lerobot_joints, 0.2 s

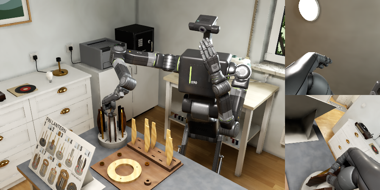R joints 117 64 -123 110 -117 95 -63, 437 -432 1068, 1 -2 -100, 29 -96 3, 0, tips 15 39 124, 16 56 125, 6 45 63, -10 42 56, -22 42 51. L joints 29 -2 -18 136 -60 25 -168, 221 38 1453, -58 -62 53, -65 -4 -76, 96, tips 15 12 123, 21 -106 124, 4 -106 125, -13 -107 122, -28 -104 102. Torso joints 381. Base. Camera 1668 295 1885, -83 -35 -44, -39 92 0
{"right_j1.pos": 116.7, "right_j2.pos": 64.4, "right_j3.pos": -123.3, "right_j4.pos": 110.0, "right_j5.pos": -117.1, "right_j6.pos": 95.1, "right_j7.pos": -62.9, "right_grip.pos": 0, "right_thumb_x.pos": 15.2, "right_thumb_y.pos": 39.4, "right_thumb_z.pos": 124.2, "right_index_x.pos": 16.1, "right_index_y.pos": 55.7, "right_index_z.pos": 125.1, "right_middle_x.pos": 6.2, "right_middle_y.pos": 45.1, "right_middle_z.pos": 62.7, "right_ring_x.pos": -10.0, "right_ring_y.pos": 42.3, "right_ring_z.pos": 56.1, "right_little_x.pos": -21.9, "right_little_y.pos": 41.7, "right_little_z.pos": 50.5, "left_j1.pos": 28.5, "left_j2.pos": -1.8, "left_j3.pos": -17.7, "left_j4.pos": 135.8, "left_j5.pos": -60.1, "left_j6.pos": 24.8, "left_j7.pos": -167.8, "left_grip.pos": 100, "left_thumb_x.pos": 15.1, "left_thumb_y.pos": 12.0, "left_thumb_z.pos": 123.1, "left_index_x.pos": 21.1, "left_index_y.pos": -105.7, "left_index_z.pos": 124.2, "left_middle_x.pos": 4.0, "left_middle_y.pos": -106.2, "left_middle_z.pos": 125.3, "left_ring_x.pos": -12.5, "left_ring_y.pos": -106.9, "left_ring_z.pos": 121.5, "left_little_x.pos": -28.1, "left_little_y.pos": -104.4, "left_little_z.pos": 102.2, "t1.pos": 381.1, "forward.pos": 0.0, "left.pos": 0.0, "turn_left.pos": 0.0}

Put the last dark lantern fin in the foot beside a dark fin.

{"right_j1.pos": 116.3, "right_j2.pos": 64.5, "right_j3.pos": -123.4, "right_j4.pos": 110.1, "right_j5.pos": -117.4, "right_j6.pos": 94.8, "right_j7.pos": -62.6, "right_grip.pos": 0, "right_thumb_x.pos": 16.3, "right_thumb_y.pos": 48.8, "right_thumb_z.pos": 121.2, "right_index_x.pos": 17.6, "right_index_y.pos": 46.5, "right_index_z.pos": 121.9, "right_middle_x.pos": 6.2, "right_middle_y.pos": 45.1, "right_middle_z.pos": 62.5, "right_ring_x.pos": -10.5, "right_ring_y.pos": 41.8, "right_ring_z.pos": 56.7, "right_little_x.pos": -21.4, "right_little_y.pos": 41.3, "right_little_z.pos": 51.3, "left_j1.pos": 28.5, "left_j2.pos": -1.7, "left_j3.pos": -17.7, "left_j4.pos": 135.8, "left_j5.pos": -60.1, "left_j6.pos": 24.7, "left_j7.pos": -167.7, "left_grip.pos": 100, "left_thumb_x.pos": 15.0, "left_thumb_y.pos": 12.0, "left_thumb_z.pos": 123.1, "left_index_x.pos": 21.1, "left_index_y.pos": -105.6, "left_index_z.pos": 124.2, "left_middle_x.pos": 4.0, "left_middle_y.pos": -106.2, "left_middle_z.pos": 125.3, "left_ring_x.pos": -12.6, "left_ring_y.pos": -106.9, "left_ring_z.pos": 121.5, "left_little_x.pos": -28.2, "left_little_y.pos": -104.3, "left_little_z.pos": 102.2, "t1.pos": 381.1, "forward.pos": 0.0, "left.pos": 0.1, "turn_left.pos": 0.0}
